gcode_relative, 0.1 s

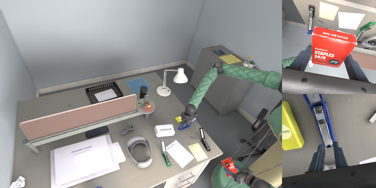R 752 -223 61, 8 4 -100, -48 87 0, 20. L 550 261 267, 37 -77 -53, 90 43 0, 70. Base. Camera 1188 807 1345, -1 -74 -68, -100 -5 7

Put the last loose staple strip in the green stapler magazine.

T1 G91 G1 X-10.7 Y9.8 Z5.9 A-0.3 B0.4 C-4.6 S20.5
T2 G91 G1 X0.0 Y0.0 Z0.0 A0.0 B0.0 C0.0 S64.7
